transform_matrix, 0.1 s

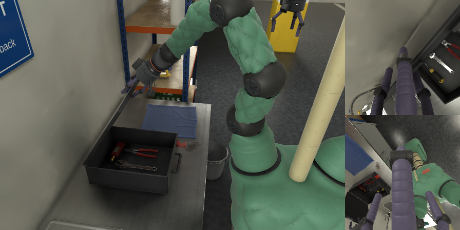R 495 4 598, 0 0 -100, 0 -100 0, 102. L 221 620 416, 0 71 -70, 86 -36 -36, 45. Camera -661 302 927, 82 13 -56, 16 -99 0
right matrix: 1.000 -0.001 -0.003 0.495 -0.001 -1.000 -0.002 0.004 -0.003 0.002 -1.000 0.598; gripper: 0.102
left matrix: 0.503 0.864 0.003 0.221 0.606 -0.356 0.711 0.620 0.616 -0.356 -0.703 0.416; gripper: 0.045

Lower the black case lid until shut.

right matrix: 1.000 -0.001 -0.001 0.495 -0.001 -1.000 -0.001 0.004 -0.001 0.001 -1.000 0.598
left matrix: 0.503 0.864 0.003 0.221 0.579 -0.339 0.741 0.570 0.642 -0.371 -0.671 0.379
